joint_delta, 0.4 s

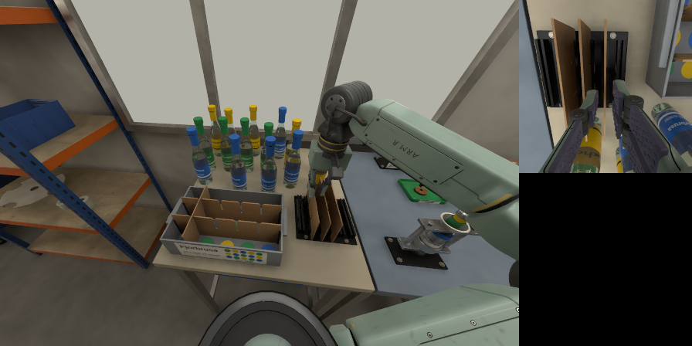R joints 81 106 -68 118 -65 101 -138, 592 -120 140, 0 0 -100, 0 100 0, 18. Torso joints 611. Base. Head 6 42. Camera 239 9 508, 74 8 -67, 11 -99 0

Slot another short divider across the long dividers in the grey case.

R500484477517476484505500 B500500500 E500500
